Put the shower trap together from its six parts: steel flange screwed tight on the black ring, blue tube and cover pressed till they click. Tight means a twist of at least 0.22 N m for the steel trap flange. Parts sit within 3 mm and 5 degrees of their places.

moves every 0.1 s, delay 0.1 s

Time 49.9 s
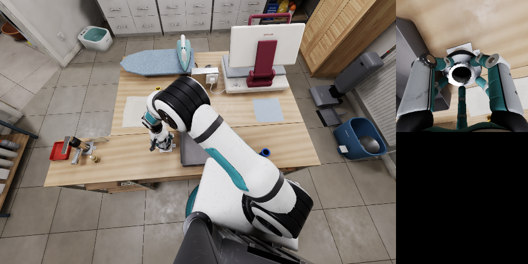C565 R445723338500600501449499586062t500461646i537488646m523532647r477532646l463488646e490576301 E517565

R501499499500447500500
R501499499500448500500
R501499499500448500500
R501499499500447500500
R501499499500447500500
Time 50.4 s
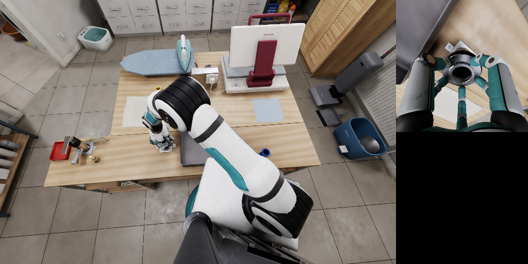C565 R445723338500600500400500504062t500461646i537488646m523532647r477532646l463488646e490576301 E517565

R501499499500447500500
R500499499501447500500
R500499499501447500500
R501499499500447500500
R501499499500447500500
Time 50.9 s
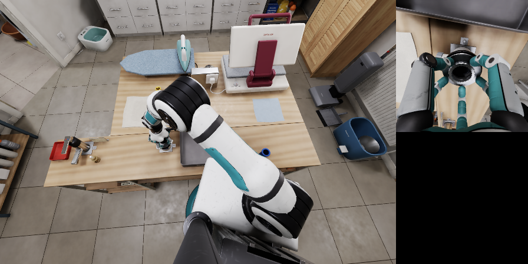C565 R445723338500600500442500418062t500461646i537488646m523532647r477532646l463488646e490576301 E517565

R501500499500447500500
R501500499500447500500
R501500499500448500500
R501500500501448500500
R501500499501454500500
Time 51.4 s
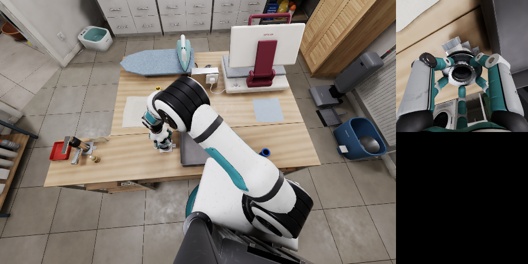C565 R445724338500600500537500407062t500461646i537488646m523532647r477532646l463488646e490577301 E517565

R501499499500473500500
hold
hold
R501500499m499499500
Rt500503501i496501500m497496500r502497500l504501500
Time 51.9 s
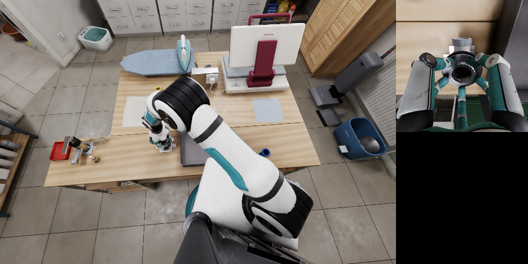C565 R445724338500600500566500425062t500461646i537488646m523532647r477532646l463488646e490577301 E517565

R500500499t500504501i496502500r503496500
R500500499500504500500t500504500i496502500m497496500l504501500
R501500499500522500500t500506500i496502500m500499500r503496500l504501500
R501501499500542500500t500501500i495502500r503496500l505501500
R501501499500551501500t500503499i497501499m497497499r502498499l503501499
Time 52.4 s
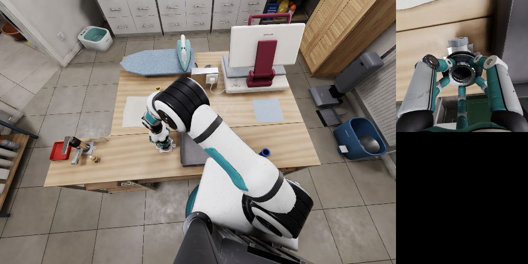C565 R445724338500600500547500412055t500465647i533489647m522529647r480528647l467489647e490577301 E517565

R501501499500553500500t500508496i489504495m491489495r507490495l511503495
R501501499500554500500t500515494i481507491m486482491r511484491l519506491
R501500499500554500500t500517493i478508490m485480489r513481490l522507490
R501500499500553500500
R501500499500553500500
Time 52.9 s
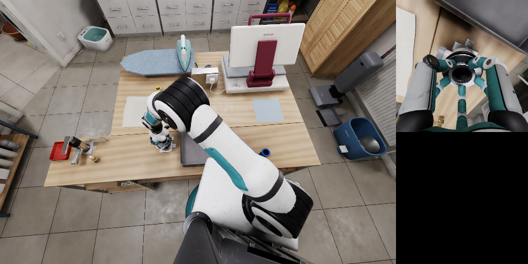C565 R445724338500600500452500412051t500466646i532490646m520527646r481527646l468490646e490577301 E517565

R501500499501553500500m486481490
R501500499500553500500l522506490
R501500499500553501500
R501500499500553500500
R501500499500553500500
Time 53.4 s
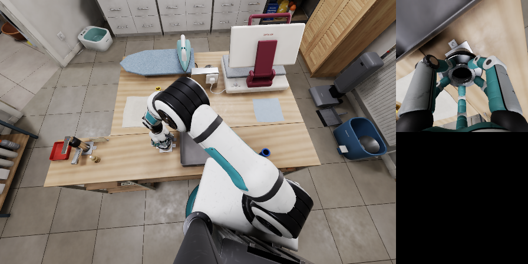C565 R445724338500600500400500493051t500466646i531490646m520527646r480527646l468490646e490577302 E517565

R501500499500553500500
R501500499500553500500
R501500499500553500500
R501500499501553500500
R501500499501553500500
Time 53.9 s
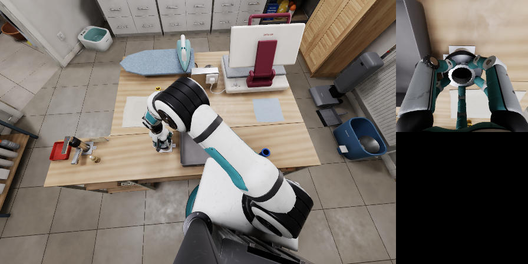C565 R445725338500600500440500580051t500466646i531490646m520527646r480527646l468490646e490577302 E517565

R501500499500552500500
R501500499500552500500
R501500499500553500500
R501500499500553500500
R501500499500553500500
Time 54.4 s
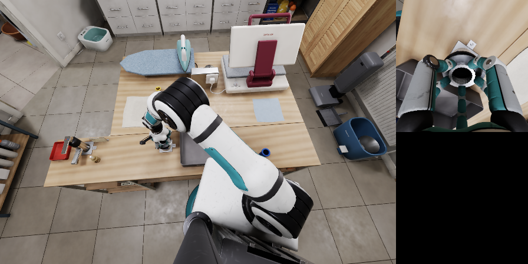C565 R445725338500600500534500594051t500466646i531490646m520527646r480527646l468490646e490578302 E517565

R501500499500553500500
R501500499500553500500
R501500499500553500500
R501500499501553500500
R500500499500553500500
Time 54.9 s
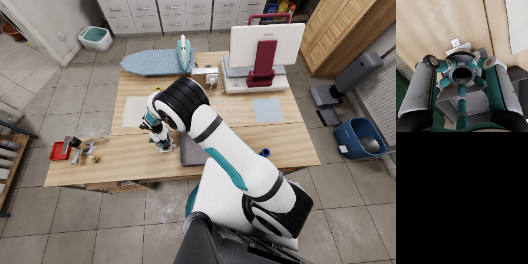C565 R445725339500600500598500522051t500466646i531490646m520527646r480527646l468490646e490578302 E517565

R500500499500553500500
R501499499500539500500r514482490l522505490
R501499499500517500500
R500499499500504500500
hold
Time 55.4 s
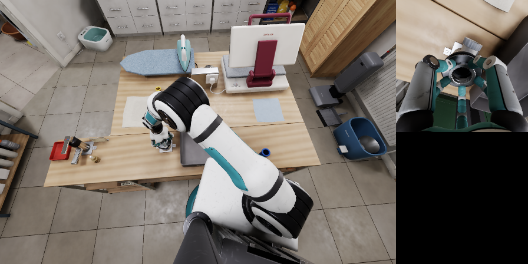C565 R445725338500600500591500458051t500466646i531490646m520527646r481527646l468490646e490577302 E517565

Rt500515494i480508491m486482491r513483491l521504491
Rt500507497i490504496m493491496r506491496l511502496
R501498499t500499500i499500500m500499500r500499500l500500501
R501497499i501500500m501500500r500501500l499500500
R501496499m500501500r500501500
R500496499500487500500t500500499r500501500l500500499
R501497499500466500500t500499500i501500500m500501500r499501500l499500500
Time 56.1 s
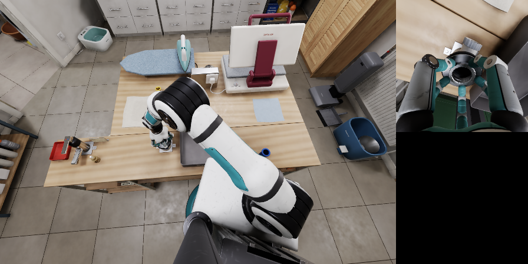C565 R445724338500600500591500458055t500465646i533489646m522529647r480528646l466490646e490577301 E517565

R501499499500453500500t500497500i503499500m502502500r498502500l497499500
R501499499500449500500
R501499499500449500500r499502500
R501499499500449500500t500498500i502499500m501501500r499502500l498499500
R501499499500449500500m500501500
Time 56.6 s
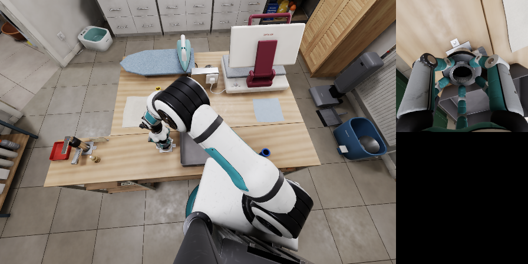C565 R445724338500600500593500537060t500462646i536489646m523531647r478530646l464489646e490577301 E517565

R501499499500449500500r499501500
R501499499500449500500
R501499499500449500500
R501499499500449500500
R501499500500449500500
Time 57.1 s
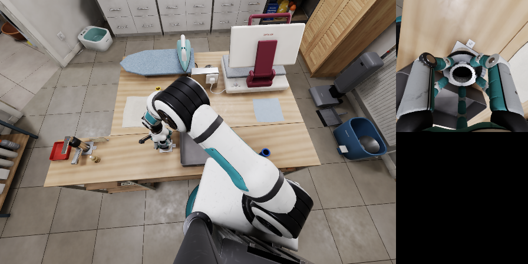C565 R445724338500600500523500597062t500461646i537488646m523531647r477532646l463488646e490576301 E517565

R501499500500449500500
R500499499500449500500
R500500499500450500500
R501500499500450500500
R501500499500449500500
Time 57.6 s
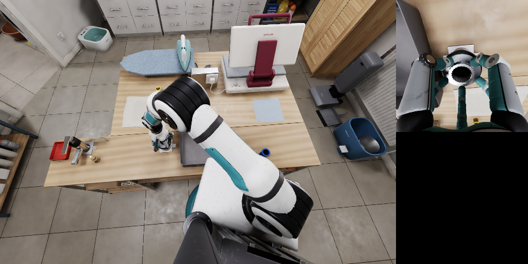C565 R445724338500600500433500574062t500461646i537488646m523531647r477532646l463488646e490577301 E517565

R501499499500449500500
R501500499500449500500
R501500499500449500500
R501500499500462500500
R501499499500483500500
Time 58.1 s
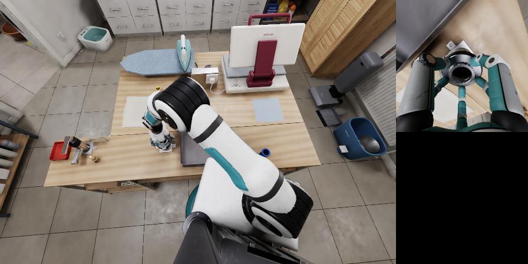C565 R445724338500600500401500488062t500461646i537488646m523531647r477532646l463488646e490577301 E517565

hold
hold
Rt500501500i499500500m499498500r501499500l501500500
R500500499t500504500i496501500m497496500r503496500l504501500
Rm497496500
R501500499500503500500t500504500i496501500m497496500r503496500l504501500
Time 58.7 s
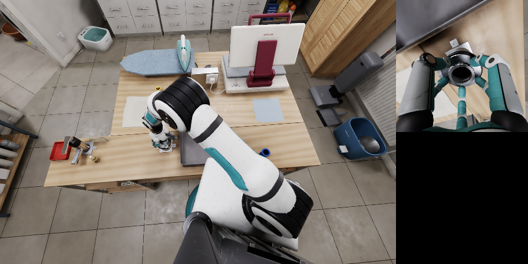C565 R445724338500600500404500473060t500462646i536488646m522530647r478531646l464488646e490577301 E517565

R501500500500520500500t500499500i496502500m497496500r503496500l504501500
R501500499500538500500i496502500m499500500r499500500l499500500
R501501499500546500500t500504499i495502498m496495498r503495498l505501498
R501501499500547500500t500514496i484505493m489485492r510485493l516505493
R501500499500548500500t500521492i474509487m483477486r517477487l527508487
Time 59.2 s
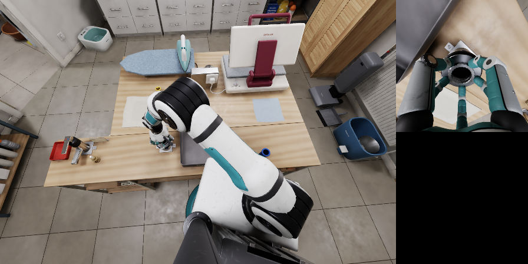C565 R445725338500600500402500519055t500463646i532489647m520527647r479529647l466489646e490577302 E517565

R502500499500548500500t500522490i472509485m482476484r518475484l529509485
R501500499500547500500r518475485l528509486
R501500499500547500500
R501500499500548500500t500520491
R501500499500548500500
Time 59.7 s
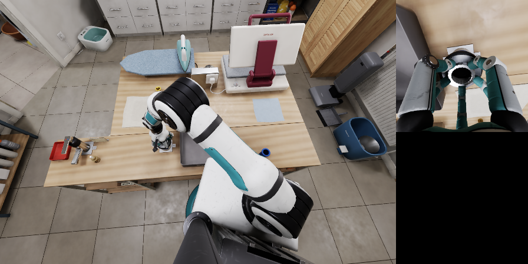C565 R445725338500600500453500589051t500466646i531490646m520526646r481527646l468491645e490578302 E517565

R501500499500548500500i475514486m477480485r513473485l529502486
R501499499500545500500i477518486m473483485r509471485l530496486
R501499498500528500500
R501500498500511500500i477519486m473483485r509470485l531496486
Ri478520486m472484485r508470485l531494486
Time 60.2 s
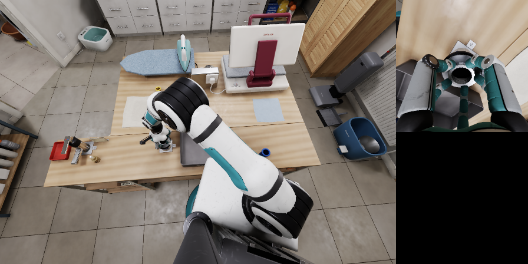C565 R445725338500600500527500596050t500467645i529485645m524522645r485530646l467496645e490578301 E517565

Ri478521486l531493486
Rt500515494i481514490m480485489r510478489l525498490
R501499498t500505499i494505498m493495498r503492498l509499498
R501498498t500499500i500499500m501500500r501500500l500501500
Rr499500500
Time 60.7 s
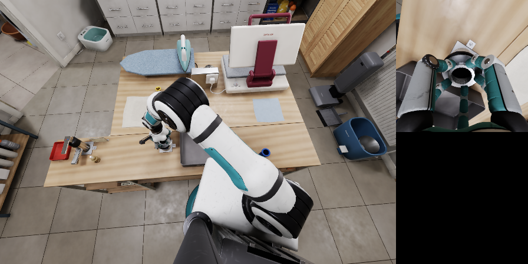C565 R445725338500600500529500596052t500466646i529485646m524523646r485531646l466496646e490578301 E517565

R502496499t500499499i500500499m500500499r499500499l500499499
R503488500i500501499m499501499l500499499
R508480501t500497500i502500500m500502500r498501500l497498500
R522480506t500493501i508499501m503508501r494505501l493496501
R536484512t500489501i513499501m504512501r490507501l491493501
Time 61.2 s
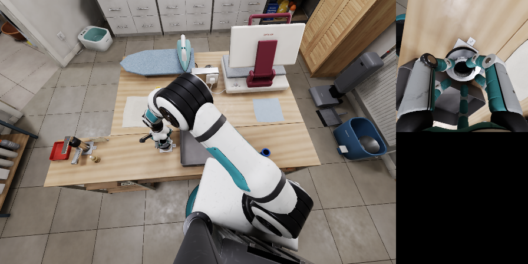C565 R447719339500600500530500595056t500463645i531484645m525524646r484532646l464495645e492574301 E517565

R546491515t500490501i512500501m503512501r490507501l491492501
R551497515i509501500m502509500r493504500
R553499514i505501500
R553498512m500502500l499498500
R553498509
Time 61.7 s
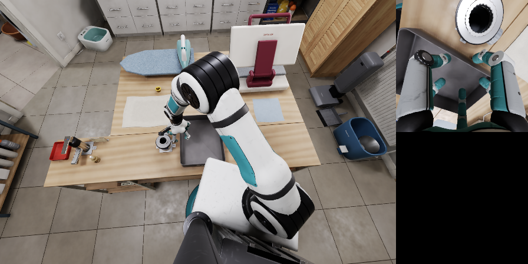C565 R473716347500600500530500595079t500452647i545485646m529538646r473539646l455486646e504565307 E517565

R553498507r499500500
R553499504m500501500
R554499502
R554499500
R554498498
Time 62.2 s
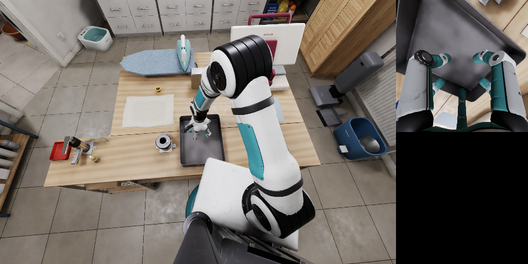C565 R502716351500600500530500595080t500452647i545485646m529539647r472538646l455485646e519561313 E517565

R554498496
R553498494
R553498492
R553499490
R553499489
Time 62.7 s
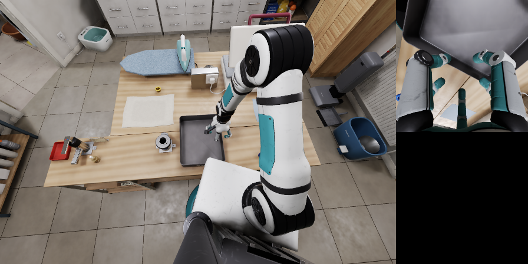C565 R531715349500600500530500595080t500452647i545485646m529539647r472538646l455485646e536557316 E517565

R552498487
R552498485
R551499483
R551499482
R551498481
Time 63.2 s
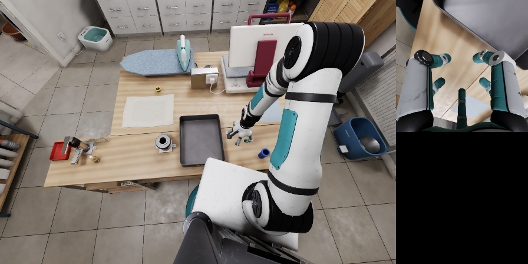C565 R559715342500600500530500595080t500452647i545485646m529539647r472538646l455485646e555554315 E517565

R550498479
R549499478
R549499477
R548499476
R544501477
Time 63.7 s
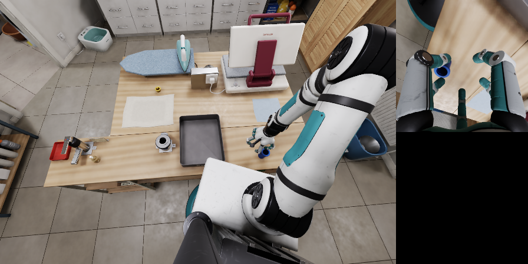C565 R586715331500600500530500595080t500452647i545485646m529539647r472538646l455485646e575553310 E517565

R538504480
R524509488
R511513494
R503509498
R501503499
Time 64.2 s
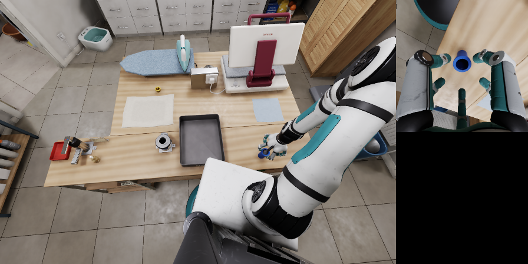C565 R599719324500600500530500595080t500452647i545485646m529539647r472538646l455485646e588556307 E517565

R500500499
hold
hold
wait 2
R499499499
hold
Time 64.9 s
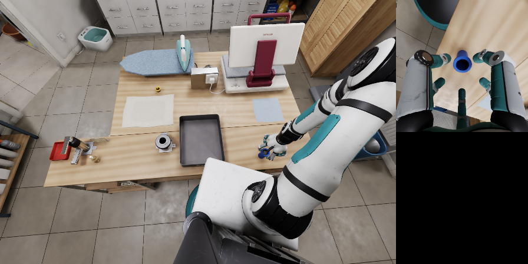C565 R600720324500600500530500595080t500452647i545485646m529539647r472538646l455485646e588557307 E517565

R499500499
hold
hold
R500509500t500502500i499501500m499499500r501499500l501500500
R500518500t500505500i496502500m497496500r503496500l504501500
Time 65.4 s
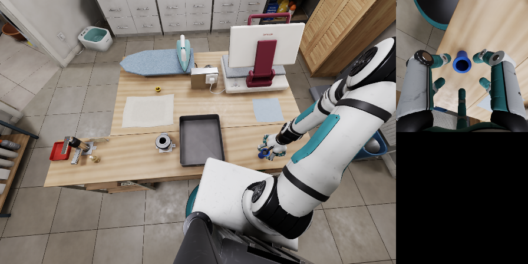C565 R599720324500600500530500595080t500452647i545485646m529539647r472538646l455485646e588557307 E517565

R500522500
R500521499i496501500m497496500l504501500
R500517498t500504499i495501499m497496499r503496499l505502499
R500512499t500501500i499500500m499499500r501499500l501500500
R500506499
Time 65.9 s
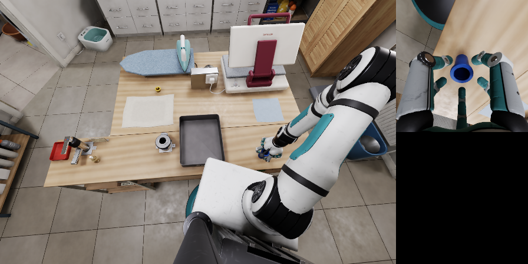C565 R599731324500600500530500595069t500458646i541487646m525534646r475534646l459487646e592567313 E517565

Ri501500501l499500501
Rt500499500
hold
Rt500501500i499501500m499499500r501499500l502500500
Rt500504500i495502500m497496500r503496500l505501500
Rl505502500
Rt500504500i495501500m497496500r503496500l505502500
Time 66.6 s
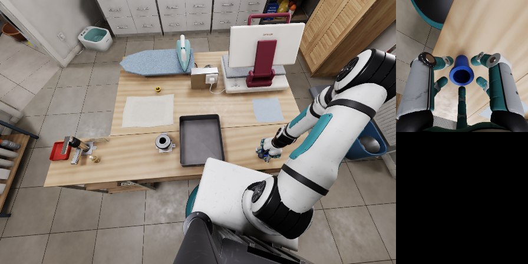C565 R599732324500600500530500595064t500460646i538488647m523532646r477532646l462487647e593568314 E517565

Rt500504500i495501500m497496500r503496500l505502500
Rt500504500i495501500m497496500l505502500
Rt500504500i495502500m497496500r503496500l505502500
Rt500504500i495502500m497496500r503496500l505502500
Rt500504500i495502500m497496500l505502500
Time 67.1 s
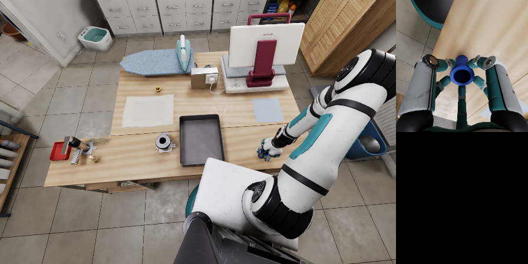C565 R599732324500600500530500595051t500466646i532490647m519527647r481527646l469490647e593568314 E517565

Rt500504500i499500500m500501500r501499500l501500500
Rt500501500i496501499m498497499r502497499l505501498
Rt500506498i489504496m494491496r506491496l512504495
Rt500510495i482506492m489484492r510485492l518506492
Rt500512494i480507490m488484491r511484491l520506490
R500497499r511486492l519506491
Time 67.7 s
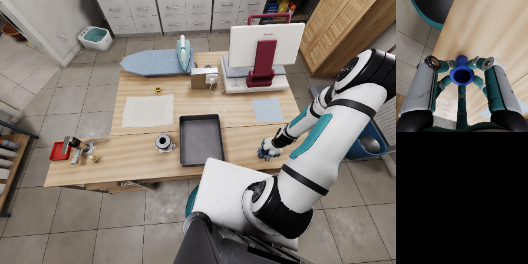C565 R599732324500600500530500595046t500469646i530490647m518525646r482524646l470491647e593568314 E517565

R500487499m490485492
R500476499i482507491
R500463499
R500455499
R497451501
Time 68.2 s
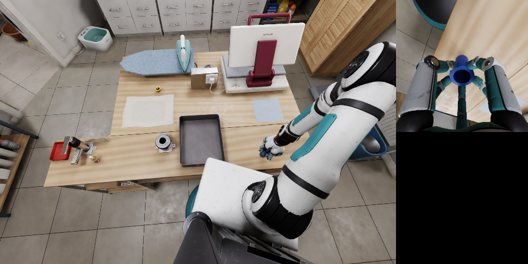C565 R599723324500600500530500595045t500469646i529490646m518525646r482524646l471491646e589560309 E517565

R492453503
R478462510
R463474517
R454487521
R450495522
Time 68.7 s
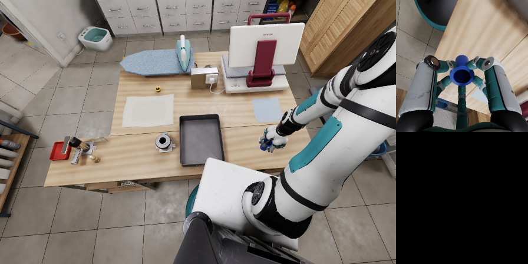C565 R590701329501600500530500595045t500469646i529490646m518525646r482524646l471491646e574543298 E517565

R449499522
R448500521
R447500518
R447500517
R447500516
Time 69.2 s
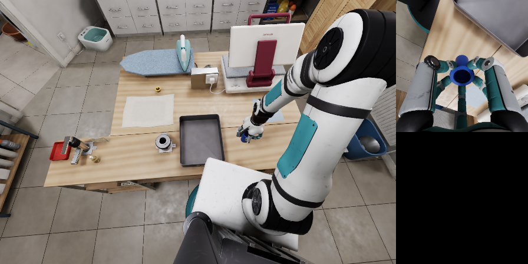C565 R562700340501600500530500595045t500469646i529490646m518525646r482524646l471491646e557542302 E517565

R446500514
R445500512
R445500511
R445500509
R445500507t500511496m491484492l519504492
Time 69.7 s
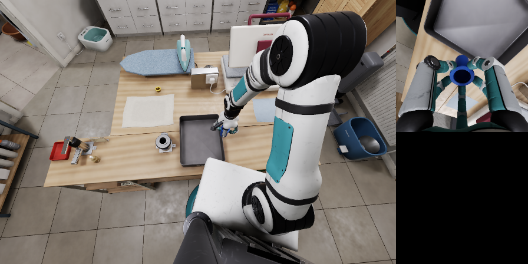C565 R532700348501600500530500595045t500469646i529490646m518525646r482524646l471491646e541545305 E517565

R445500504
R445499502
R445499501
R445499499
R445499496
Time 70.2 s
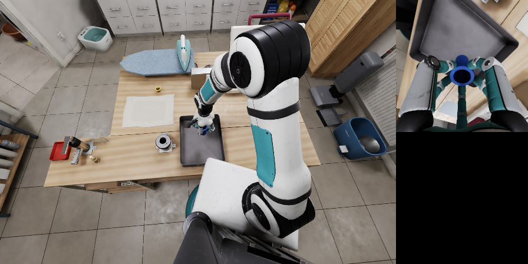C565 R502700350501600500530500595045t500469646i529490646m518525646r482524646l471491647e525549304 E517565

R445499493
R445499491
R445499490
R446499487
R448499485
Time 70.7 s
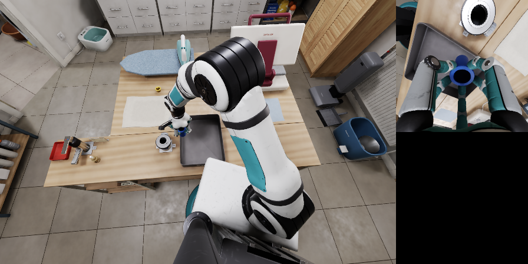C565 R471700347501600500530500595045t500469646i529490646m518525646r482524646l471491647e510554300 E517565

R451499484
R456499486
R469502489
R482505493
R493504497
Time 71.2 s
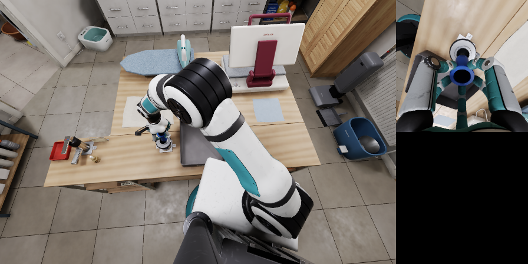C565 R447700339501600500530500595045t500469646i529490646m518525646r482524646l471491647e498560296 E517565

R499501499
R501500499500500501500
hold
hold
hold
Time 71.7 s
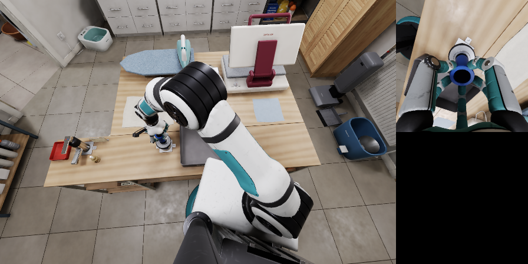C565 R445702338500600500530500595045t500469646i529490646m518525646r482524646l471491647e497562296 E517565

hold
hold
R502498499
hold
Rt500512495i482508491m491484492
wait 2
R501506499
R502512499
R502512500
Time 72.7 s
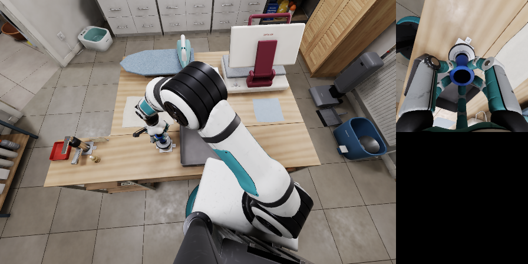C565 R445703338500600500530500595045t500469646i529490646m518525646r482524646l471491647e497562296 E517565

R501509500
R501511499
R500514499
R500519499
R501522499
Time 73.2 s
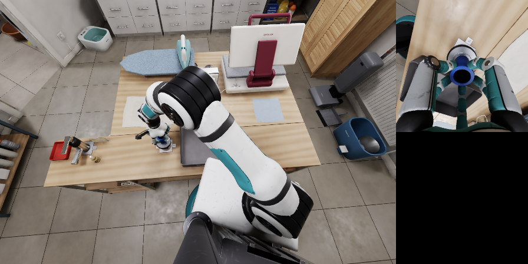C565 R445710339500600500530500595045t500469646i529490646m518525646r482524646l471491647e494567298 E517565

R501522499
R501521499
R502517499
R501510499
R500504499
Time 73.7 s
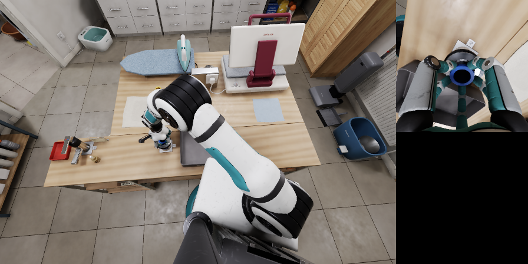C565 R445722338500600500530500595045t500469646i529490646m518525646r482524646l471491647e491575301 E517565

R501501499
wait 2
R501500499t500506498i491504497m495492497r505493497l510502497
R501499499t500501500i499500500m500499500r500499500l501500500
Rt500499500i501500500m500501500r500501500l499500500
R501498499r500501500
R501495499t500499499i500500499m500500499r500500499l500500499
